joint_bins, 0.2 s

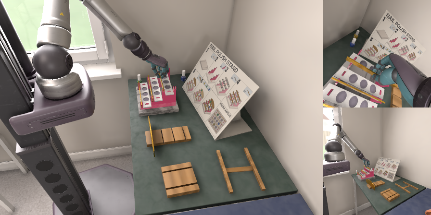R joints -66 51 -44 119 -16 -5 73, 490 157 920, 3 -1 -100, 97 -24 4, 1, tips 15 38 125, 24 54 125, 7 55 125, -10 41 60, -22 40 55. Torso joints 767. Base. Camera 156 -725 1544, 27 70 -67, 93 -38 -3

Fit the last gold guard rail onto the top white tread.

133 128 133 126 127 130 127 0 128 128 128 128 128 128 128 128 128 128 128 128 128 128 128 128 128 128 128
